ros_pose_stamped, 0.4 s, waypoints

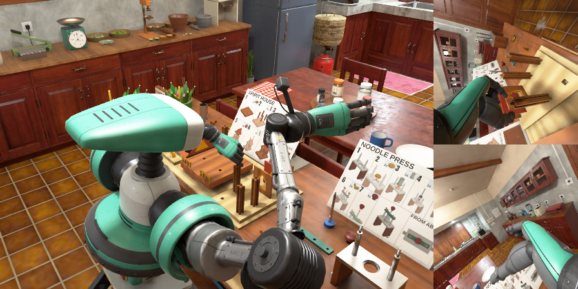R 477 -233 598, 90 38 -20, 43 -86 29, 96, tips 15 -12 123, 21 106 124, 4 106 125, -13 107 122, -28 104 102. L 505 218 181, 61 2 -79, -4 100 0, 22, tips 15 -21 124, 15 -73 126, 6 -44 74, -10 -40 66, -22 -39 60. Base. Camera -274 -742 986, 50 70 -51, 82 -58 0
right_pose: {position: {x: 0.4774, y: -0.2334, z: 0.5976}, orientation: {x: -0.728, y: -0.266, z: -0.631, w: 0.031}}
right_gripper: {position: 0.0960}
right_thumb: {thumb_x: 0.0149, thumb_y: -0.0120, thumb_z: 0.1231}
right_index: {index_x: 0.0211, index_y: 0.1056, index_z: 0.1242}
right_middle: {middle_x: 0.0039, middle_y: 0.1063, middle_z: 0.1253}
right_ring: {ring_x: -0.0125, ring_y: 0.1067, ring_z: 0.1216}
right_little: {little_x: -0.0281, little_y: 0.1044, little_z: 0.1022}
left_pose: {position: {x: 0.5047, y: 0.2183, z: 0.1814}, orientation: {x: -0.018, y: 0.947, z: 0.006, w: 0.321}}
left_gripper: {position: 0.0217}
left_thumb: {thumb_x: 0.0150, thumb_y: -0.0215, thumb_z: 0.1242}
left_index: {index_x: 0.0153, index_y: -0.0728, index_z: 0.1256}
left_middle: {middle_x: 0.0065, middle_y: -0.0436, middle_z: 0.0739}
left_ring: {ring_x: -0.0101, ring_y: -0.0403, ring_z: 0.0658}
left_little: {little_x: -0.0216, little_y: -0.0386, little_z: 0.0599}
base: {forward: 0.0000, left: 0.0000, turn_left: 0.000}

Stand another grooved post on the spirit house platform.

right_pose: {position: {x: 0.4776, y: -0.2332, z: 0.5974}, orientation: {x: -0.728, y: -0.266, z: -0.631, w: 0.031}}
left_pose: {position: {x: 0.5057, y: 0.2188, z: 0.1437}, orientation: {x: -0.018, y: 0.947, z: 0.006, w: 0.321}}
left_gripper: {position: 0.0218}
left_thumb: {thumb_x: 0.0156, thumb_y: -0.0222, thumb_z: 0.1241}
left_index: {index_x: 0.0152, index_y: -0.0720, index_z: 0.1255}
left_middle: {middle_x: 0.0057, middle_y: -0.0439, middle_z: 0.0743}
left_ring: {ring_x: -0.0102, ring_y: -0.0407, ring_z: 0.0653}
left_little: {little_x: -0.0214, little_y: -0.0386, little_z: 0.0600}
